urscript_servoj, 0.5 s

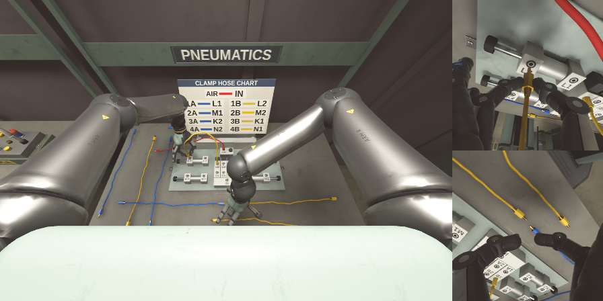R joints 82 11 -120 126 -68 -25 61, 277 -50 145, 1 0 -100, -78 63 -1, 15, tips 0 -17 129, 23 100 131, 0 16 131, -23 103 129. L joints 81 12 -130 45 -65 36 -123, 562 216 100, -32 -7 -94, 34 -94 -5, 8, tips 0 14 144, 23 -78 145, 0 -11 146, -23 -78 145. Torso joints 926. Base. Head 0 57. Camera 126 2 819, 54 0 -84, 0 -100 0
servoj([1.4319, 0.1901, -2.0889, 2.1905, -1.1952, -0.4317, 1.0691]) # right
rq_move(224) # right
set_thumb([0.000, -0.017, 0.129]) # right
set_index([0.023, 0.100, 0.131]) # right
set_middle([0.000, 0.016, 0.131]) # right
set_ring([-0.023, 0.103, 0.129]) # right
servoj([1.4052, 0.2118, -2.2648, 0.7865, -1.1341, 0.6240, -2.1419]) # left
rq_move(239) # left
set_thumb([0.000, 0.014, 0.144]) # left
set_index([0.023, -0.078, 0.145]) # left
set_middle([0.000, -0.011, 0.146]) # left
set_ring([-0.023, -0.078, 0.145]) # left
set_torso([0.926])
set_base([0.000, 0.000, 0.0000])
set_head([-0.0003, 0.9988])

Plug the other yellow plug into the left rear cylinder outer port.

rq_move(223) # right
set_index([0.023, 0.103, 0.129]) # right
set_ring([-0.023, 0.102, 0.130]) # right
servoj([1.3701, 0.1518, -2.3145, 0.6879, -1.1254, 0.6755, -2.1524]) # left
rq_move(255) # left
set_thumb([0.000, -0.010, 0.132]) # left
set_middle([0.000, 0.024, 0.124]) # left
set_ring([-0.023, -0.078, 0.146]) # left
set_base([0.000, 0.000, 0.0003])
